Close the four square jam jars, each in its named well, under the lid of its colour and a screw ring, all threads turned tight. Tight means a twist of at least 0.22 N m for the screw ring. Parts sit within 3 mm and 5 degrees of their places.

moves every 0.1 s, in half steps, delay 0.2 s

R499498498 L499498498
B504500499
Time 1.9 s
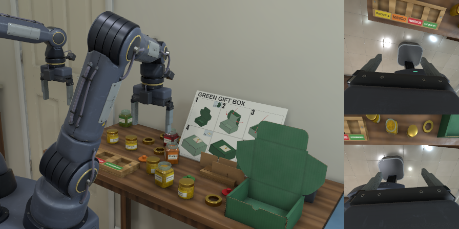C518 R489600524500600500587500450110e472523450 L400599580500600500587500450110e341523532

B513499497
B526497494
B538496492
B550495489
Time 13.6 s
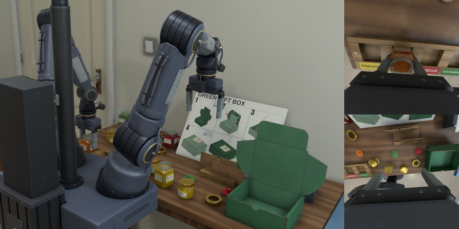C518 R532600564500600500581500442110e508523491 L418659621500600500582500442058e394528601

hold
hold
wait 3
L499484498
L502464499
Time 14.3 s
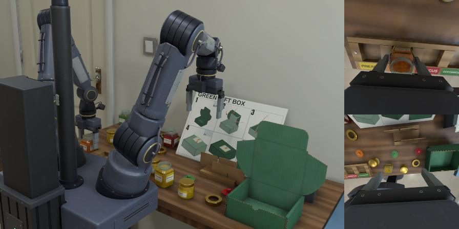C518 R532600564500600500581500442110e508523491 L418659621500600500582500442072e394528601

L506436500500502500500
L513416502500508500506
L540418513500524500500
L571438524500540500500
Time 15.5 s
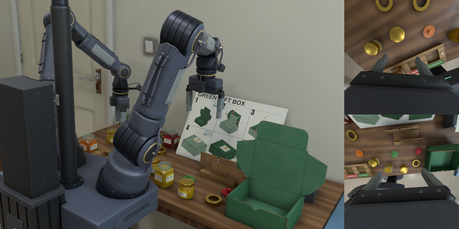C518 R532600564500600500581500442110e508523491 L453637634499600499534500406078e401529603

L600504536502548499500
L598504534502548499500
L598506534500548500500
L598508534500548500500
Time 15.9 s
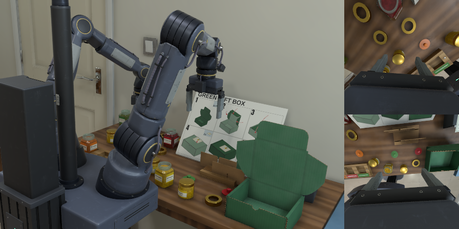C518 R532600564500600500581500442110e508523491 L475638641500600500499500400078e415537612

L595514534500546497500
L587520530500542497500
L562524523502532499500
L535522512502520499500
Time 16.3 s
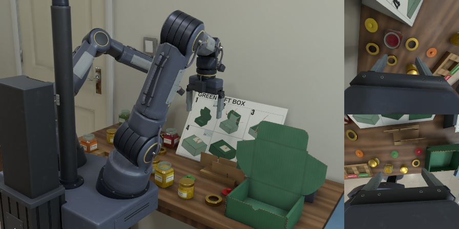C518 R532600564500600500581500442110e508523491 L496640649500600499465499407078e430550619

L512512505502510499500
hold
hold
hold
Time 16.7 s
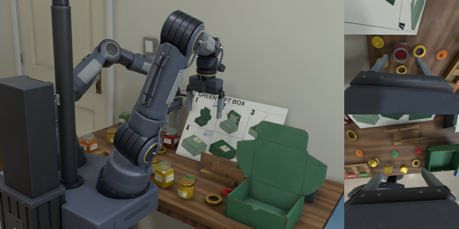C518 R532600564500600500581500442110e508523491 L505645652500600500449500414078e438559621

hold
hold
L496498498
hold
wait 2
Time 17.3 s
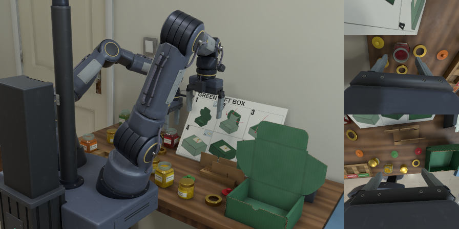C518 R532600564500600500581500442110e508523491 L505645652500600500449500414078e438559621

L500514500
L501532502
L500554503
L498564501
L497558500
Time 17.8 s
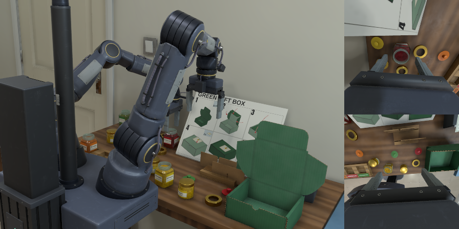C518 R532600564500600500581500442110e508523491 L505648652500600500449500414078e439561621

L499542498
L499522498
hold
hold
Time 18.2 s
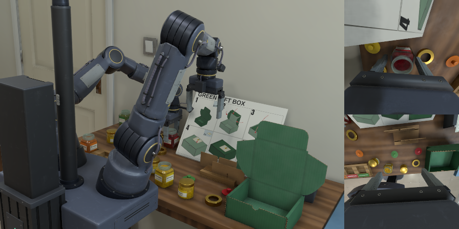C518 R532600564500600500581500442110e508523491 L505660653500600500449500414078e441566623

L497498500500500500468
L499498498
hold
hold
hold
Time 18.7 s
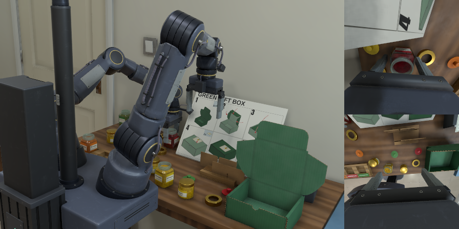C518 R532600564500600500581500442110e508523491 L505661653500600500449500414078e442567623

L497498500
hold
hold
L497482500
L495464497500496500500
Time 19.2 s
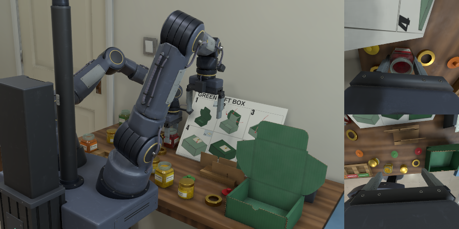C518 R532600564500600500581500442110e508523491 L505661653500600500449500414058e442567623

L488438484502480499500e478460490
L476422466500464500500
L460434445500456500500
L444460427500452500500
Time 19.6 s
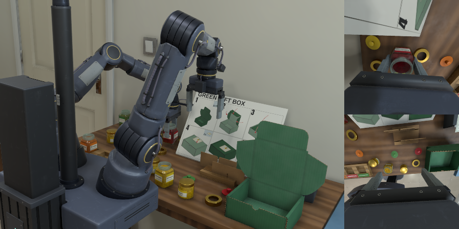C518 R532600564500600500581500442110e508523491 L504652651500600500458500409058e439562622

L435482419500452500500
L430492416498450501500
L425498419498450501500
L420500426500452500500
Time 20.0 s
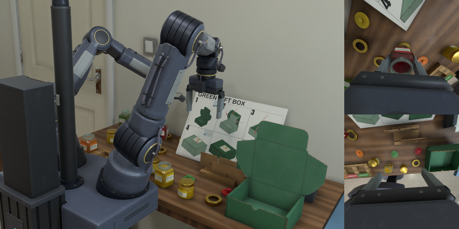C518 R532600564500600500581500442110e508523491 L492645635500600501491501400058e430546615

L413498433500450500500
L409498441498450501500
L404498451498450501500
L401500456500452500500
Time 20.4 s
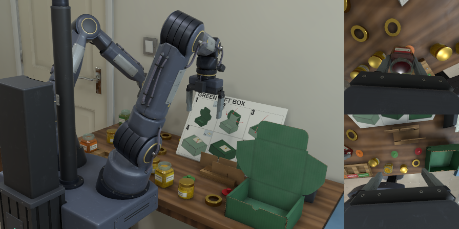C518 R532600564500600500581500442110e508523491 L475645620500600501528501404058e421535606

L396500463500452500500
L396500468498452501500
L398506474498452501500
L409516478500456500500
